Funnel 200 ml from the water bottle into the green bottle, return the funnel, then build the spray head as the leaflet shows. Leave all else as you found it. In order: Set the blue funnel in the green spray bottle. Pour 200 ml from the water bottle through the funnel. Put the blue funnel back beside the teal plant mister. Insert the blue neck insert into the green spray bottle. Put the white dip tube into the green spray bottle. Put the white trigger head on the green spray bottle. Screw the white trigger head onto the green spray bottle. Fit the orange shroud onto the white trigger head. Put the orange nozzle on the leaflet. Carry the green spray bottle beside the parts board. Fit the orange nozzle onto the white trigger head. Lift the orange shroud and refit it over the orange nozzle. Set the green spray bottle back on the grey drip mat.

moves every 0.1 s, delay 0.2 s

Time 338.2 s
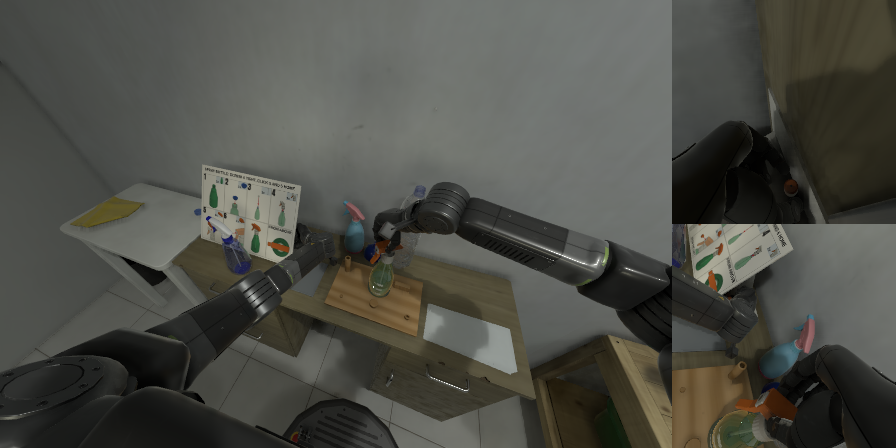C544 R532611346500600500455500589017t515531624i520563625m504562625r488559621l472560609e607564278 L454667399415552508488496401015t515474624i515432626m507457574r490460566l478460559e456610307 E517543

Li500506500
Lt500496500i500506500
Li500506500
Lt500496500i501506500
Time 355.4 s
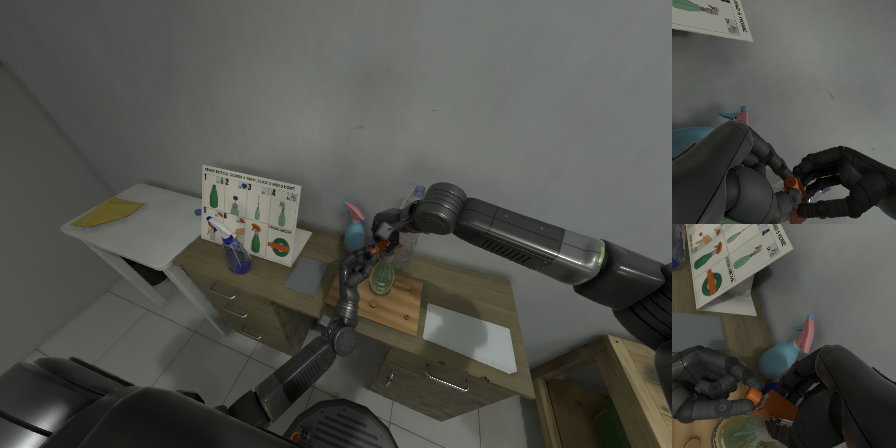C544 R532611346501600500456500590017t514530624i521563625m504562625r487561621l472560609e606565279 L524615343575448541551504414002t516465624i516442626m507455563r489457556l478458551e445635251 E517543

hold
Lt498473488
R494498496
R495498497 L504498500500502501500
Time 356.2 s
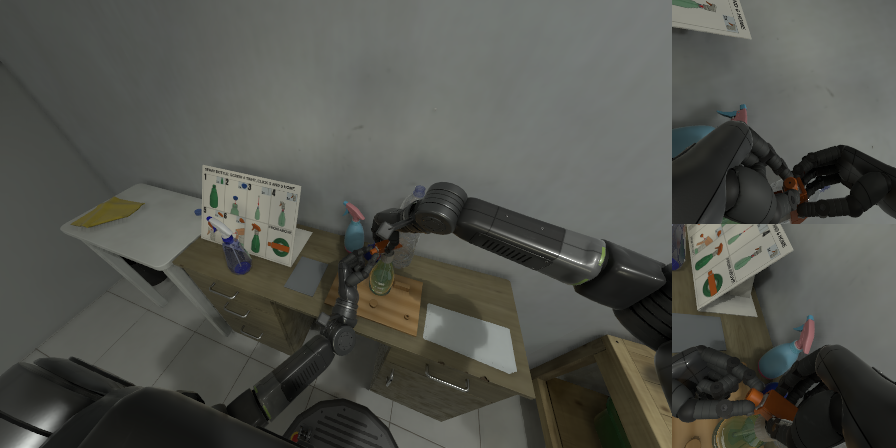C544 R532611346501600500455500589017t514530624i521563625m504562625r487561621l472560609e607564279 L524615343576448539549505413002t514465624i516442626m507455563r489457556l478458551e444635252 E517543

R499499498 L500499500500503500500
L500499500500503500500
R499500499 L500499500500503500500
hold
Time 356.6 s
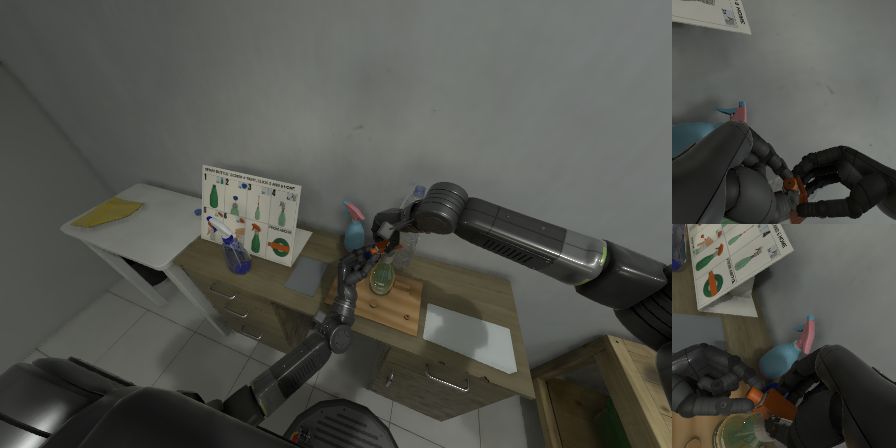C544 R532611346500600500455500589017t516531624i521563625m504562625r487560621l472560609e607565278 L523615343577448536545505411002t514465624i516442626m507455563r489457556l478458551e442635254 E517543

hold
hold
R500499499 L501499500t503473488
R501499501499500500500 L501499501500502500500
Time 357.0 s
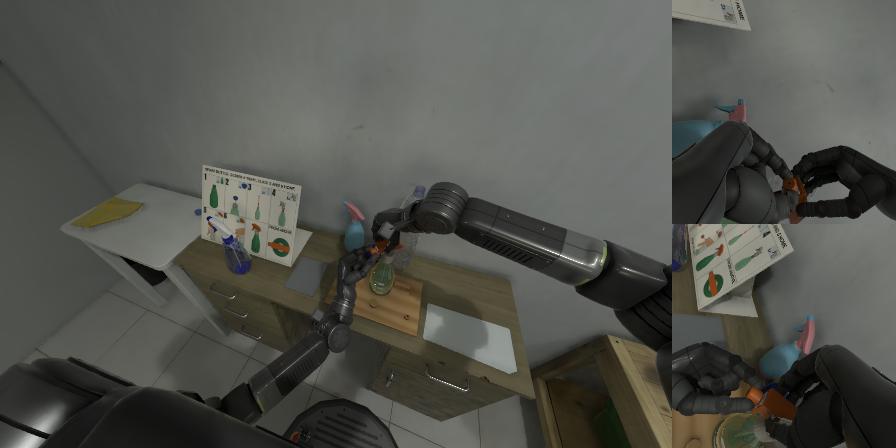C544 R532611346500600500455500589017t516531624i521563625m504562624r487560621l472560609e607565278 L523615343578448535544504410002t513465624i516442626m507455563r489457556l478458551e441634254 E517543

R502499503 L501499503500503500500
R502499504498500499500 L501499504500503500500t503476490i505528486
R502499503 L501499503500503500500t502484495i504521492
R501498502i499481493 L501499502t501488497i502516494
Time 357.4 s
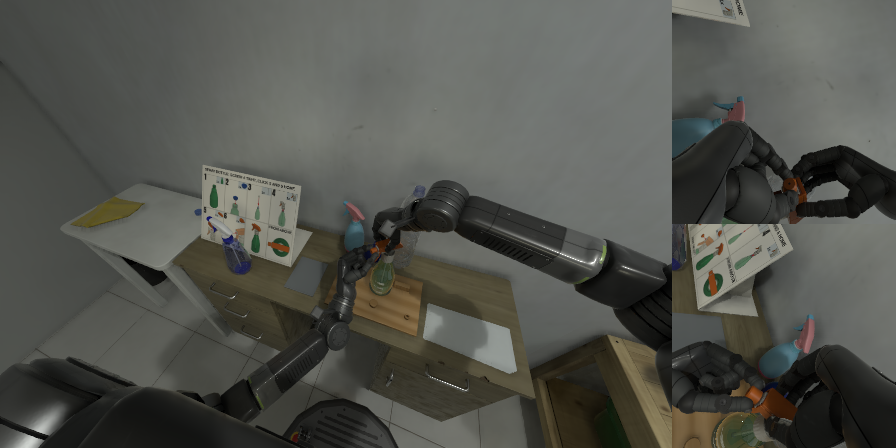C544 R533611347501600498455502589017t516531624i521563625m504562624r487560621l472560609e606564279 L524615344579448533541504409002t513465624i516442626m507455563r489457556l478458551e440634257 E517543

R501496501 L500498501500502500500t502486496i499517493
R500494500 Lt505483494i496518492
R499493499 Lt508479492i502521490
R500492499 Lt508476491i502524489
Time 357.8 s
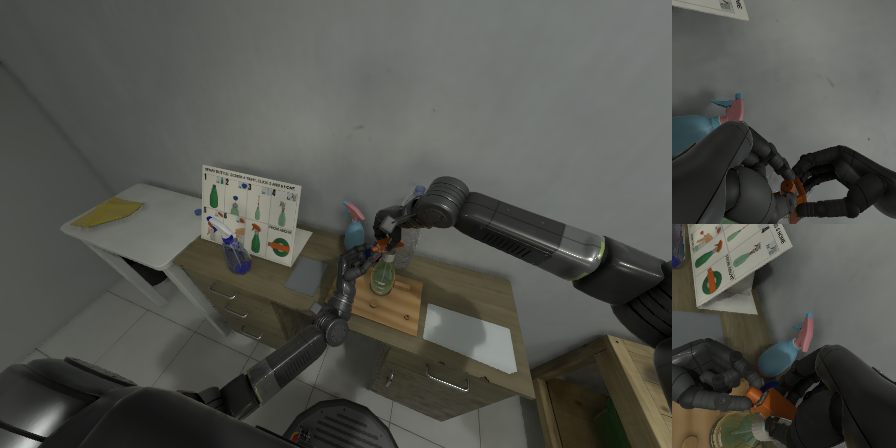C544 R533610348501600498455503589017t517531624i522563625m504562624r487559621l472560609e606564279 L524614345580448530538504408002t510466624i518443626m507455563r489457556l478458551e439634259 E517543

R500492499 L502502499500500501500t509472488i506528486
R500493500t503535485 Lt508470487i506528486
R500494500
R499494499
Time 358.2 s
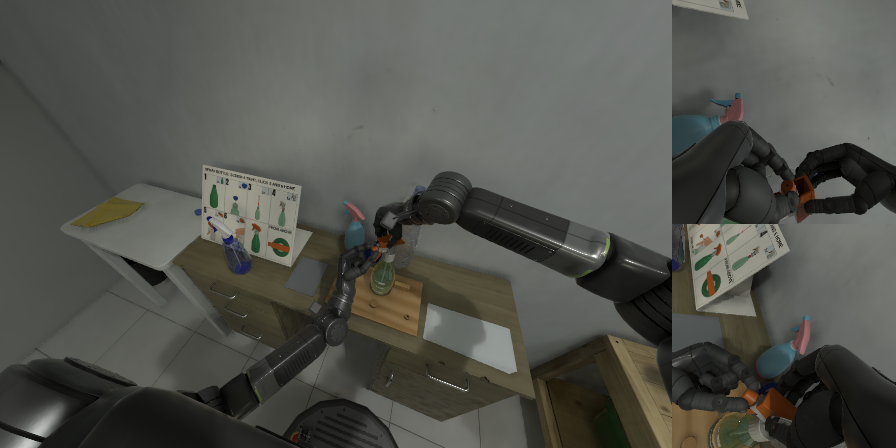C544 R533607348501600498455502589017t517531624i522563625m504562624r487559621l472560609e606562279 L524614345580448530538505408002t513466624i516443625m507455563r489457556l478458551e439634259 E517543

R500495499
R500498499499500500500
hold
R500499500
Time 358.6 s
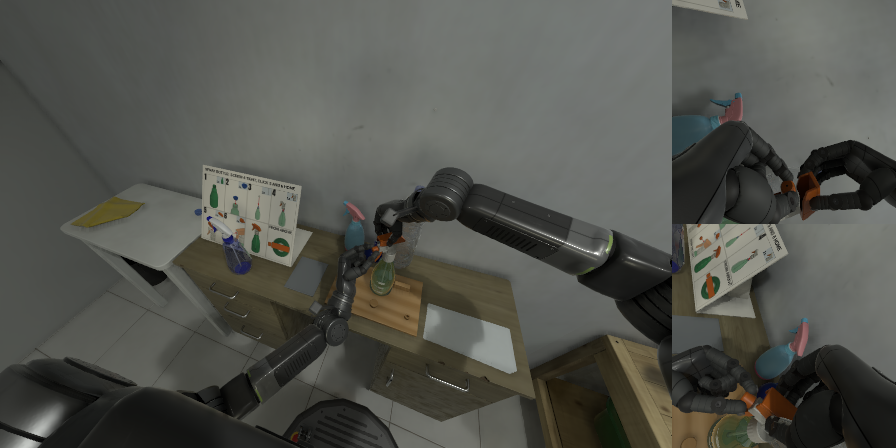C544 R533606348501600497455503589017t517531625i522564625m504562624r487559621l472560609e606562280 L524614345580448530538505408002t513466624i516443625m507455563r489457556l478458551e439634259 E517543

L500501499
hold
Lt508470487
Lt507474490i505524489
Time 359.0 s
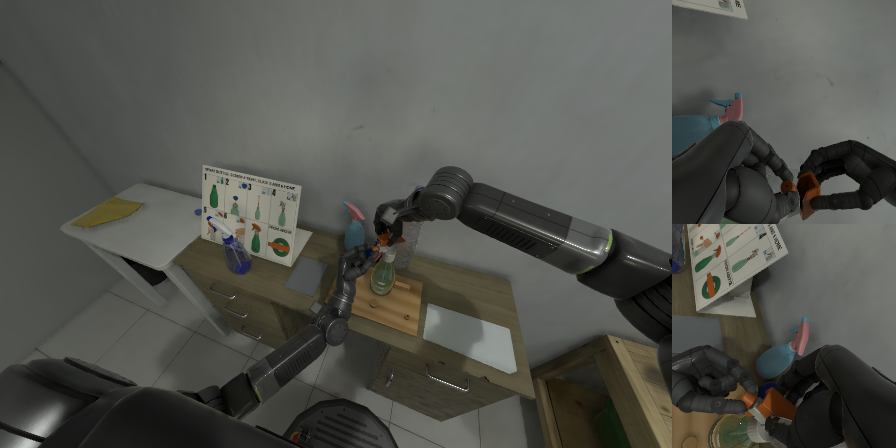C544 R533606348501600497455503589017t517531625i522564625m504562624r487559621l472560609e606562280 L524614345580448530538505408002t513466624i516443625m507455563r489457556l478458551e439634259 E517543

Lt503489497i502511497
Rt502535484i499480492 Lt499500500i500499500
Lt499501500
Lt499501499i499499499
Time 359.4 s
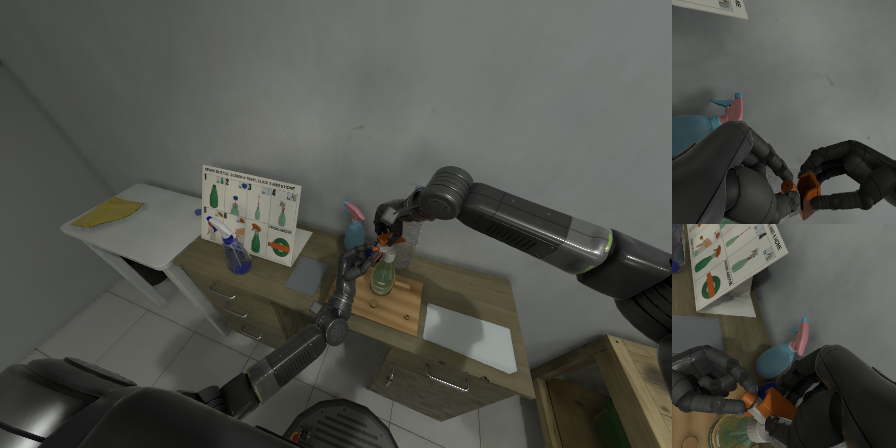C544 R533606348501600497455503589017t517531625i522563625m504562624r487559621l472560609e606562280 L524614345580448530538505408004t514468625i516442626m507455563r489457556l478458551e439634259 E517543

Lt499502499i499499499
Lt499504500i499496500m500500501r500500501
Lt501506500i500492500m500500502r500501502l500500503
Lt501504501i499492500m499501507r500502506l500501504
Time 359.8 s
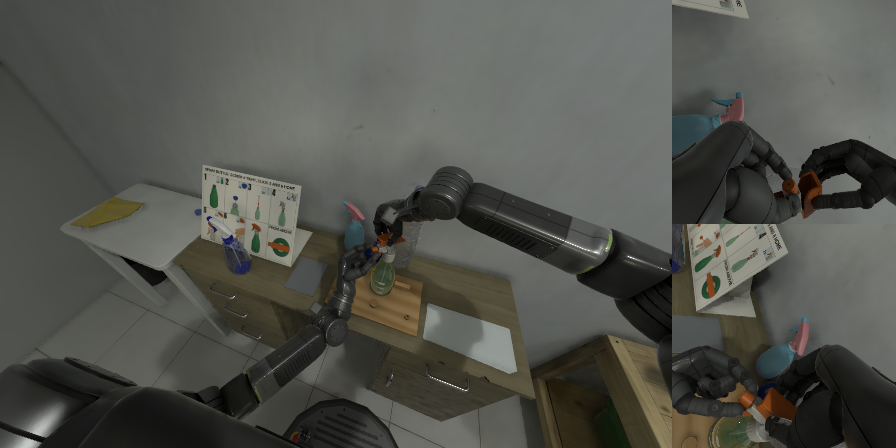C544 R533606348501600497455503589017t516531625i523563625m504562624r487559621l472560609e606562280 L524615345580449530538505408008t513470624i515439625m507455563r490457556l478458551e439634258 E517543

Lt502501500i500496500m499501504r500501504l501502506
Li499500500m500501506r501503504
Li500502500m500500505r501502504l500500502
Rt501535485m500490496 Lm500500505r500501503l500500502
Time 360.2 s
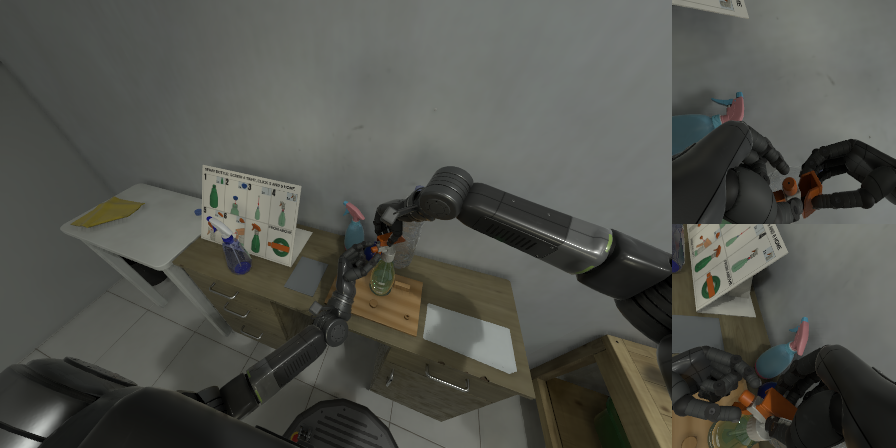C544 R533606348501600497455503589017t516531625i523563625m504562624r487559621l472560609e606562280 L524615345580449530538505408015t515474624i515432626m506456569r490459562l478460557e439634259 E517543

hold
Lm500500502r500499502l501501502
hold
hold
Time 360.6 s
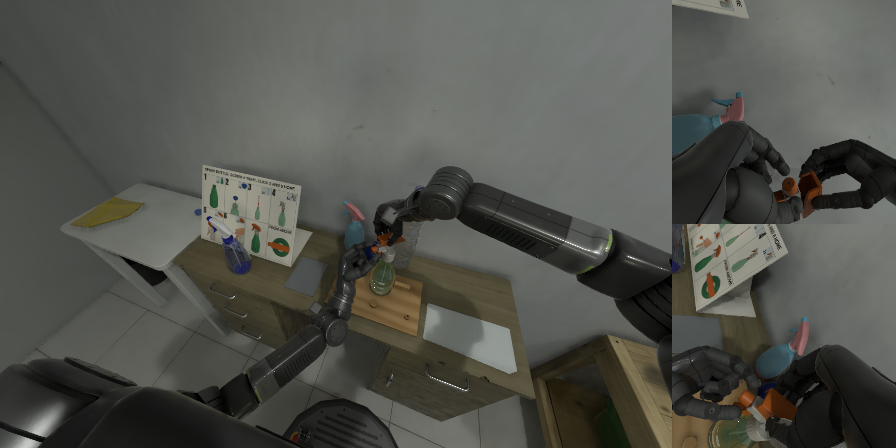C544 R533606348501600497455503589017t516530625i523563625m504562625r487560621l472560609e606562280 L524615345580449530538505408013t515473624i515433626m506457574r490460565l479461559e439634259 E517543

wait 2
R500500499500499501500
R500500498
R500501498
R499502499
